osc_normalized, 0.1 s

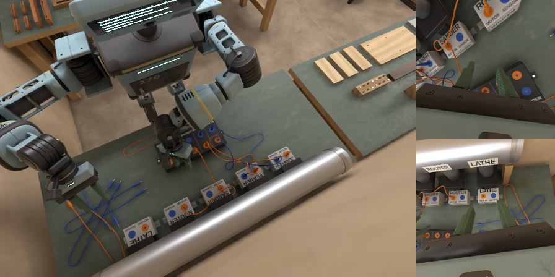R 528 -355 290, 61 10 -78, 16 -99 0, 46. L 497 -73 155, 36 2 -93, -69 -66 -29, 44. Base. Camera 725 -94 935, -34 19 -92, 45 89 2

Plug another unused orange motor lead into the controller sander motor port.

[0.000, 0.000, 0.000, 0.000, 0.000, 0.000, 0.16, -0.165, 0.075, -0.012, 0.155, 0.095, -0.082, 0.19, 0.000, 0.000, 0.000]
